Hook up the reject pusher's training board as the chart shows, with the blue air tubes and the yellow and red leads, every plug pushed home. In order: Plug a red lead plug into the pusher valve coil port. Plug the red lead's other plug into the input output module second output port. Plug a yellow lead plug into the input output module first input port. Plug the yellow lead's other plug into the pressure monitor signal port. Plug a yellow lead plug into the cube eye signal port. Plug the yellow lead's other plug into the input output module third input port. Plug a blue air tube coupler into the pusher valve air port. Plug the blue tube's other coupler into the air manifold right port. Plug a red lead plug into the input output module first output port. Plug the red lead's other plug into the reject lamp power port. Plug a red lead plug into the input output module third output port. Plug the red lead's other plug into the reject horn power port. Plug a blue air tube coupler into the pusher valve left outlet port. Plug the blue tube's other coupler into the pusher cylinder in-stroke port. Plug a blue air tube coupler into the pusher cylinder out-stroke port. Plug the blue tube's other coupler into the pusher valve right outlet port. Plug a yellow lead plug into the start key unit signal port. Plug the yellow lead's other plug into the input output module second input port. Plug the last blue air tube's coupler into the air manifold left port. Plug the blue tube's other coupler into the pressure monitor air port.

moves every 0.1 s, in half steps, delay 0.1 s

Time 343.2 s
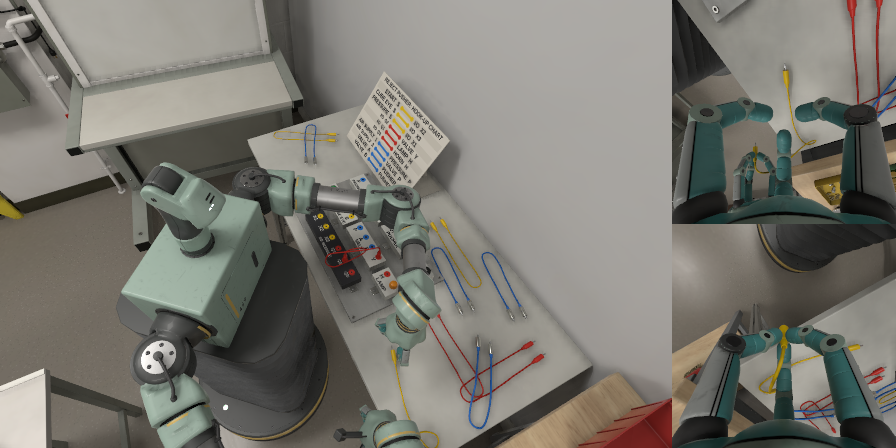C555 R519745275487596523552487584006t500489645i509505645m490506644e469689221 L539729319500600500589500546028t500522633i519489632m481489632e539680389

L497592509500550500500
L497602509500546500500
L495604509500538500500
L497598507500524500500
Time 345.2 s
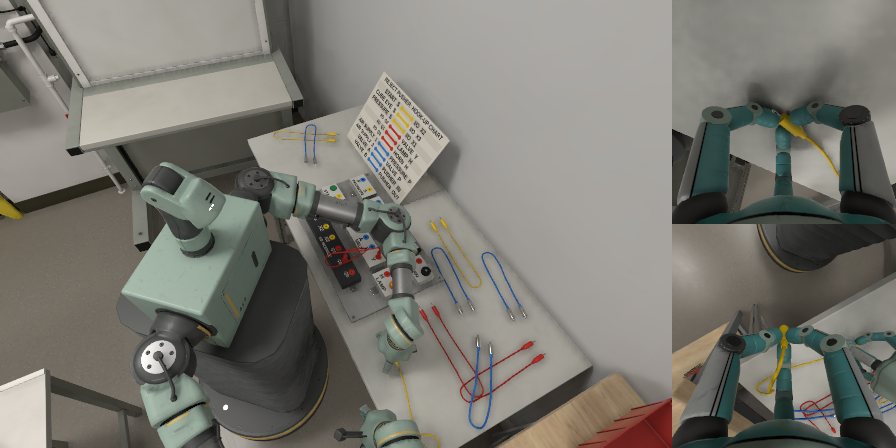C555 R519745275487596523552487584006t500489645i509505645m490506644e469689221 L539765320500600500600500510011t500516631i511492630m490494629e536701391

Lm504504498
Li495506496
hold
L498498502
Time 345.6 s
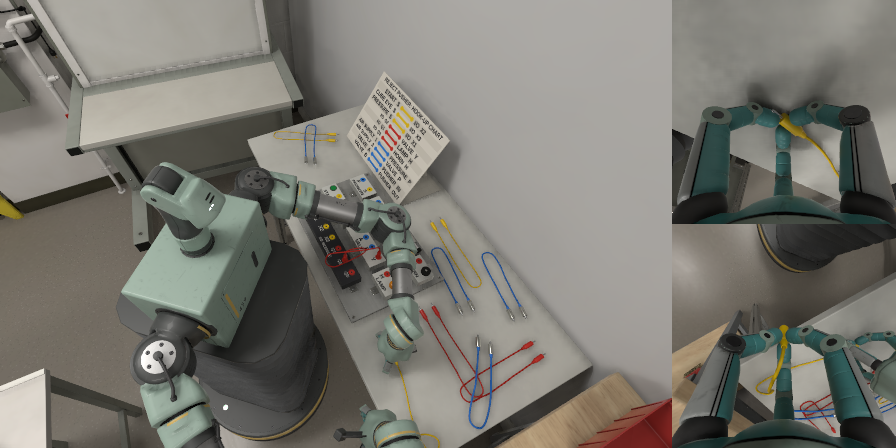C555 R519745275487596523552487584006t500489645i509505645m490506644e469689221 L539765320500600500600500510011t500515631i511492630m490493630e536701391

L498492502i495507496m504505497
L498484502
L498476502t500494497i496507497m502505498
R498494502 L498462502t500494497i498505497m500504499
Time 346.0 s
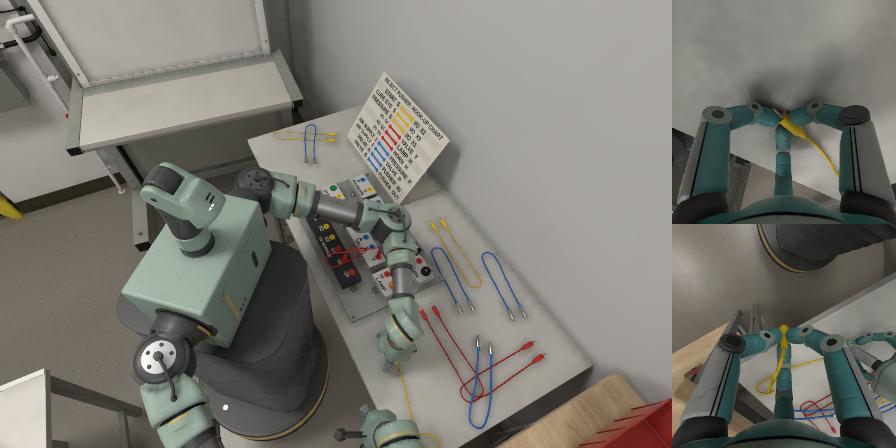C555 R519745275487596523552487584006t500489645i509505645m490506644e469689221 L539765321500600500600500510011t500516631i511493631m491494630e536701391

R498492502 L498446502i498505497
R499480504500498498500 L499422504
R497466507500494498500 L499396506
R498448513499484494500 L502372510e513422502
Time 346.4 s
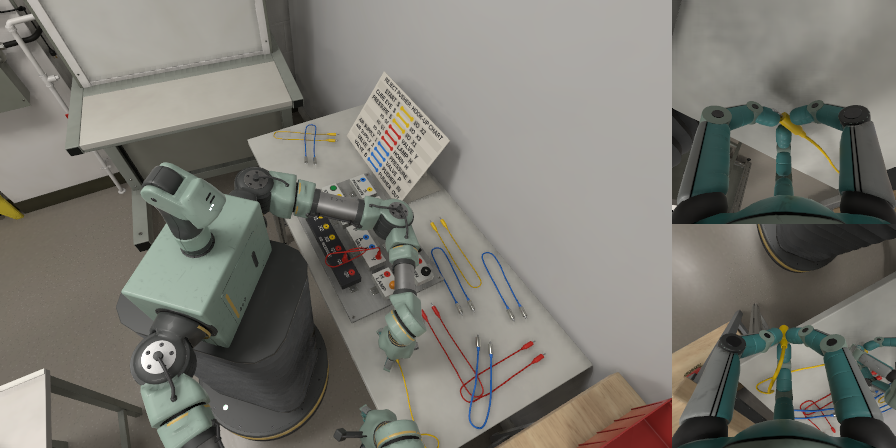C555 R519744275487596523552487585006t500489645i509505645m490506644e469688221 L539757321500600500600500510012t500516632i512493631m490494631e537696391

R497434519501470492500 L504356513500502500500e510412510
R497426529500456488500 L508354521498508502500
R498420537499442484500 L510360525499516504500t500493496m499504500
R498424545499430482500 L511378531497522507500
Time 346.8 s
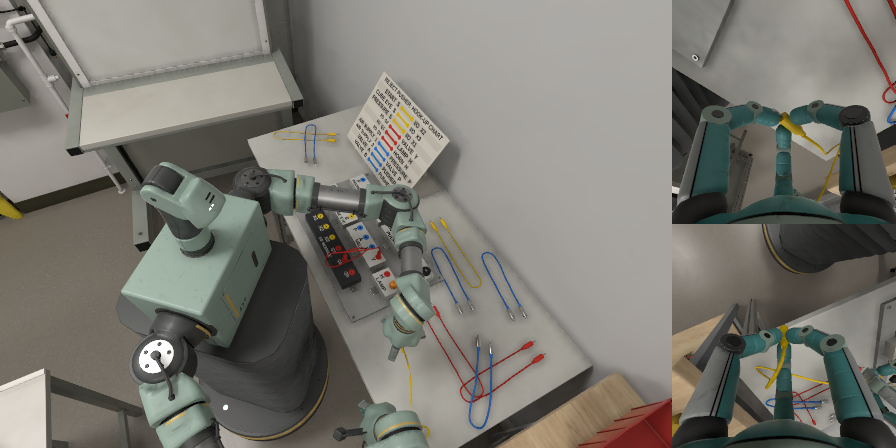C555 R519735277488597521539485591006t500489645i509505645m490506644e471682221 L540735322500600499600500509012t500516632i512493631m490494631e539682393

R498428549499424480500 L514398532495526507500m499504499
R497434551499420482500 L516416534493530507500i498506498
R497438551497418482500 L516430534493534509500
R497442551497418482500 L516442536493536509500
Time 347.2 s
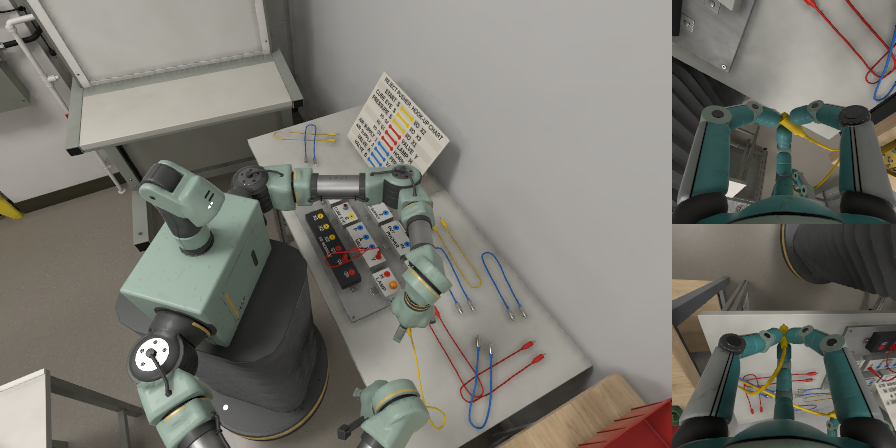C555 R519723284491598516497483599006t500489645i509505645m490506644e476673225 L542717327496600497600504495012t500516632i512493631m489494631e539669398

R497444551495418483500 L516454536493538509500
R497446553495418485500 L517464538491540508500
R497448555496416487500 L517470538489542508500
R498450557494416489500t500522486i471482474 L519476537487542508500
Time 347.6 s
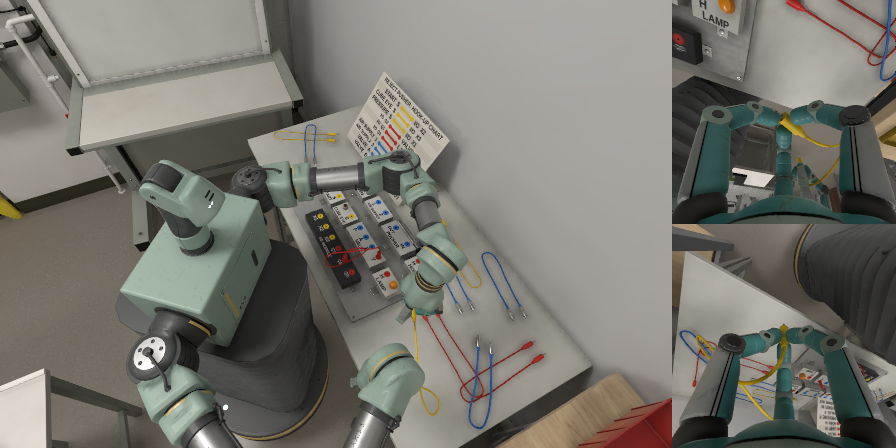C555 R519714292494599510451488586006t500489645i509505645m490506644e481663231 L545709332490599495596508473012t500516632i512493631m489494631e539663404

R498452557494416489500 L519480537487544508500
R496454558492420489500 L519486537485546509500
R495454556492424491500 L519492539485546509500
R495458554493434493500 L517496538485544507500
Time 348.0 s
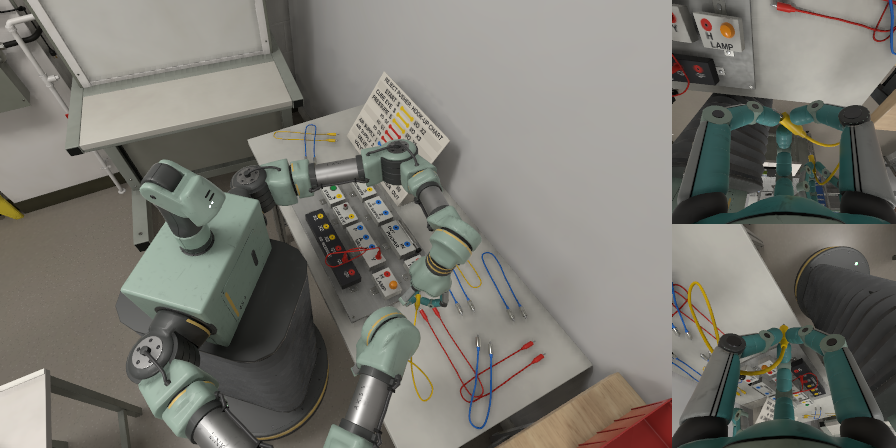C555 R519706301497600505416495554006t500489645i509505645m490506644e486654238 L548706338483598491586510449012t500516632i512493631m489494631e538661410

R496462549495446495500 L516500534487540506500
R497470541497462496500 L511502527487534504500
R497478531 L510504521490526504500
R499484518 L504502513492518501500t500492495
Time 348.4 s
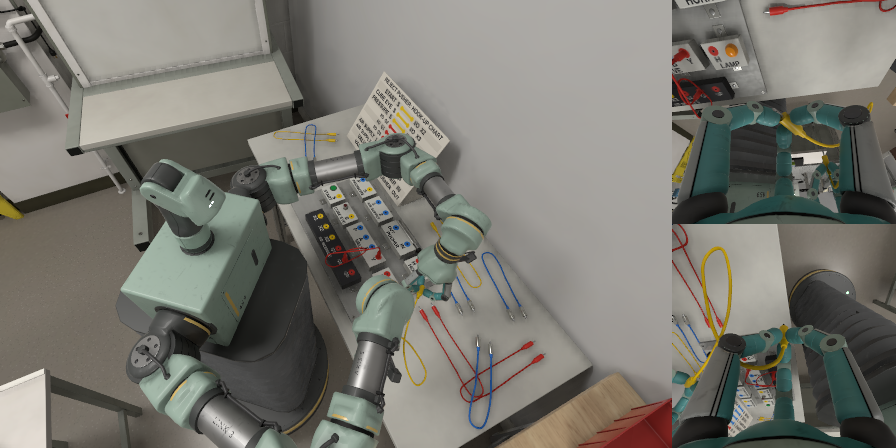C555 R519700310500600500403499523006t500489645i509505645m490506644e489647246 L551706344477596488571508430012t500516632i512493631m489494631e537662415

R498490511500498500500
hold
hold
hold
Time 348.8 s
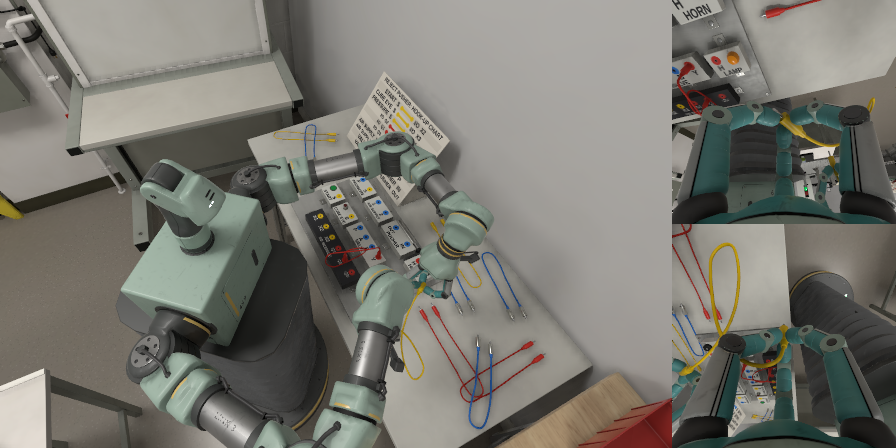C555 R519699312500600500402500519006t500489645i509505645m490506644e490645249 L552706346475596486565506424012t500516632i512493631m489494631e537662417

hold
R498498498
R497498496 L498498498
R499500494 L497498496
hold
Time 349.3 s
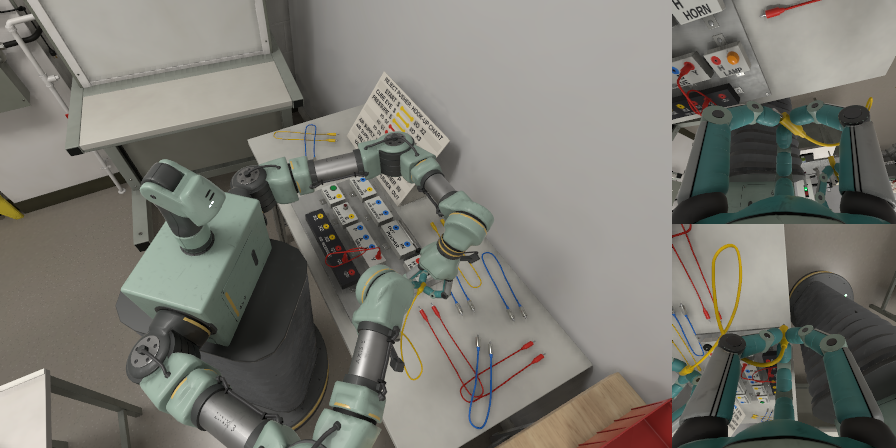C555 R519699312500600500402500519006t500489645i509505645m490506644e490645249 L552706346475596486565506424012t500516632i512493631m489494631e537662417

hold
hold
hold
B500500501
B500500505
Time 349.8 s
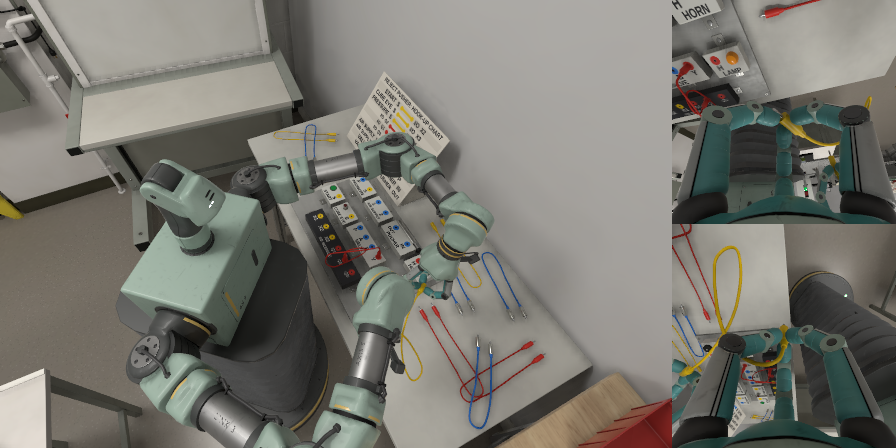C555 R519699312500600500402500519006t500489645i509505645m490506644e490646248 L552706345475596486565506424012t500516632i512493631m489494631e537662417

B500501513
B500501522
B500501531
B500502539
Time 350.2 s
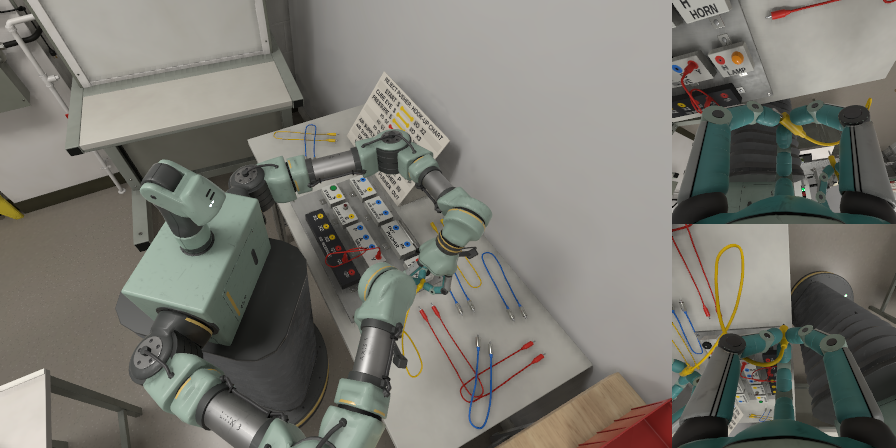C555 R521699315500600500401500516006t500489645i509505645m490506644e493646251 L552706350475596486567506426012t500516632i512493631m489494631e535662421

B500502547
B500502554
B500503561
B500504567
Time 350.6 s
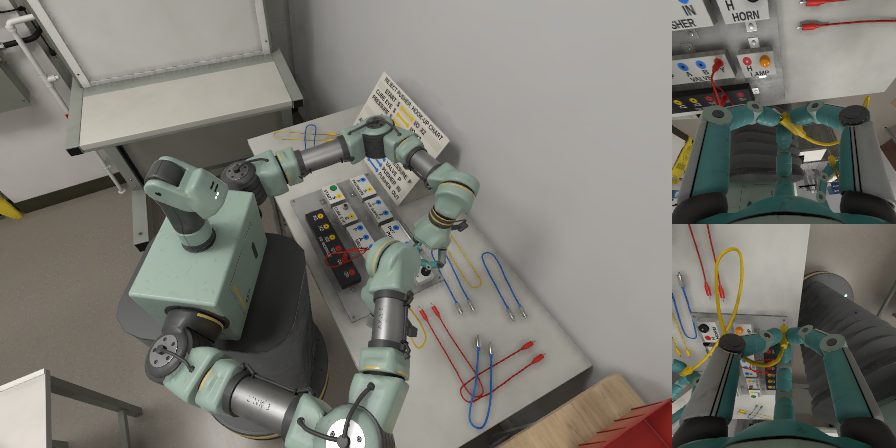C555 R525699329500600500400500503006t500489645i509505645m490506644e506646261 L551706367478596482576506436012t500516632i512493631m489494631e525662435

B499503572
B499503577
R496496499 Lt500492494i498505497m499504500 B499504581
B500504584
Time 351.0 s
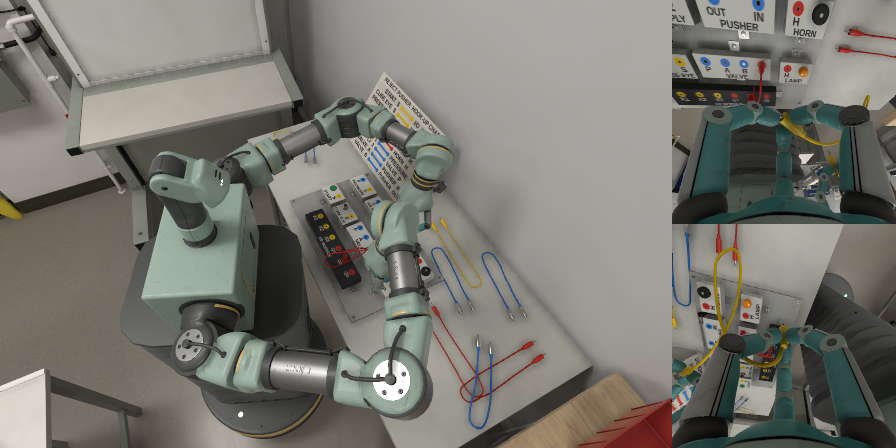C555 R527699351500600500402500482006t500489645i509505645m490506644e522646281 L546706394482596478588506453012t500516632i512493631m489494631e506662455

B500504585
B500504587
B499504587
B499504587
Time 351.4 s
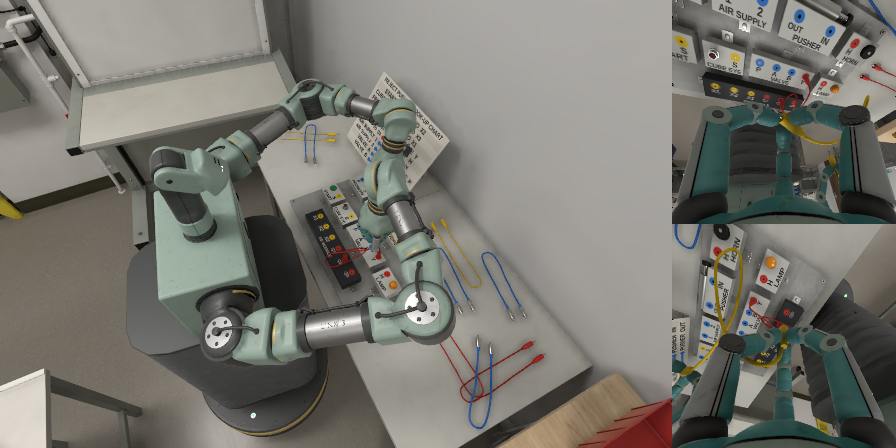C555 R525699378500600500409500459006t500489645i509505645m490506644e537645309 L532706424487596474597506475012t500515631i512493631m489494631e478662474

L495496497 B499504585
B500504583
Rm528483476 B500503579
B500503575
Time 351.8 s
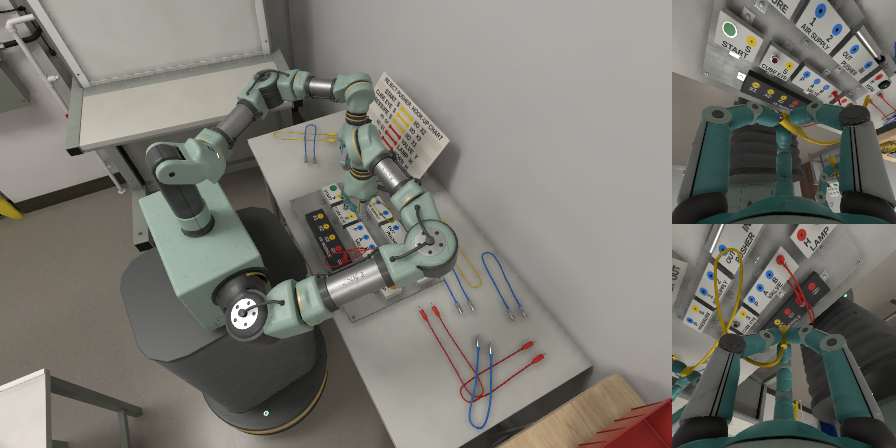C555 R515699403500600500422500438006t500489645i509505645m490506644e543645339 L510706450494596472600506500012t500515631i512493631m489494631e447662485

B499503570
B499503565
B500503559
B500503552
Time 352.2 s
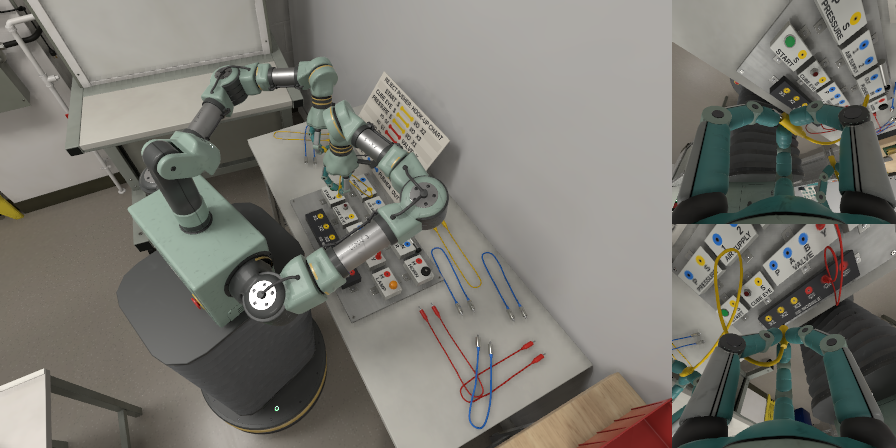C555 R502699422500600500436500423006t500489645i509505645m490505644e543645365 L488706467500596471598506520012t500515631i512493631m489494631e419662488

B500502544
B500501536
B500501528
L501496494500500502500 B500501519
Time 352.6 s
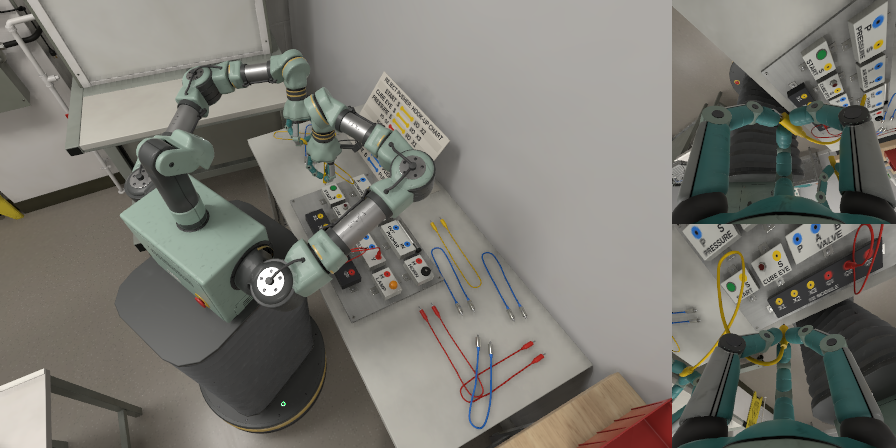C555 R492699433500600500447500415006t500489645i509505645m490505644e541645382 L472706476504596472594506533012t500515631i512493631m489494631e401662488

B500501510
hold
L502498498
hold
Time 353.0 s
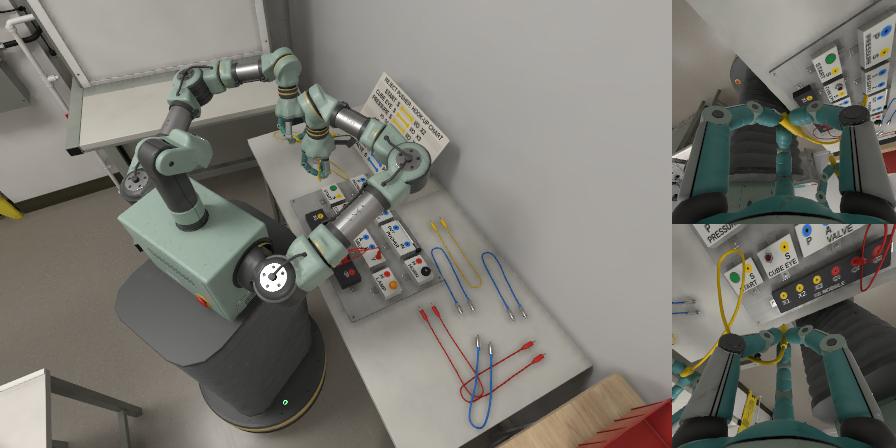C555 R489699436500600500450500414006t500489645i509505645m490505644e539645387 L468706477504596472593507536012t500515631i512493631m489494631e396662487

hold
hold
hold
R498510498 L497502496
R497528496 L497510496
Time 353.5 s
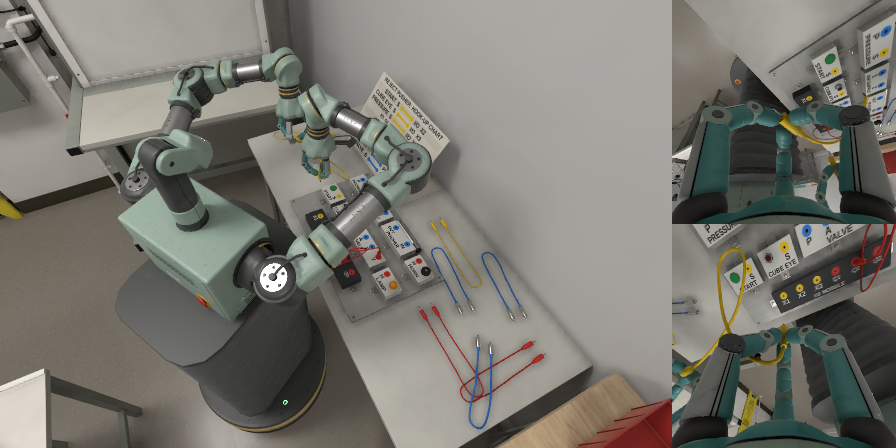C555 R489699436500600500450500414006t500489645i509505645m490505644e539645387 L468706477504596472593507536012t500515631i512493631m489494631e396662487

R497558496 L497522496t500493496i498505498m500504499
R497584496 L498532498
R496612499 L495542497
R493630497 L493550497
